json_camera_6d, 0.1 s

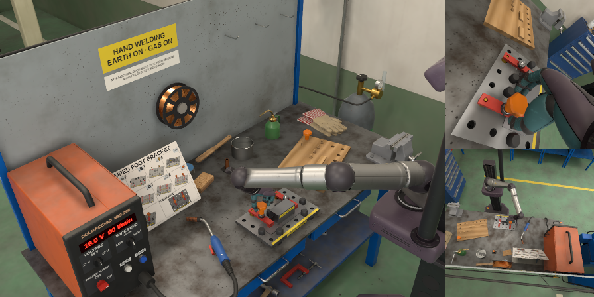R 154 226 1820, 4 82 57, 78 -38 49, 45, tips 13 16 124, 24 75 125, 6 76 126, -10 42 56, -22 41 52. Base. Camera 1332, -5 -82 -57
{"arm": {"position": [0.154, 0.226, 1.820], "rotation": [-0.624, -0.422, 0.658, 0.781, -0.384, 0.494], "gripper": 0.045, "thumb": [0.013, 0.016, 0.124], "index": [0.024, 0.075, 0.125], "middle": [0.006, 0.076, 0.126], "ring": [-0.010, 0.042, 0.056], "little": [-0.022, 0.041, 0.052]}, "base": [0.000, 0.000, 0.000]}

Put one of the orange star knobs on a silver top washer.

{"arm": {"position": [0.154, 0.226, 1.819], "rotation": [-0.624, -0.421, 0.658, 0.780, -0.384, 0.494], "gripper": 0.047, "thumb": [0.015, 0.016, 0.124], "index": [0.024, 0.077, 0.125], "middle": [0.006, 0.077, 0.125], "ring": [-0.010, 0.040, 0.062], "little": [-0.021, 0.039, 0.057]}, "base": [0.000, 0.000, 0.000]}
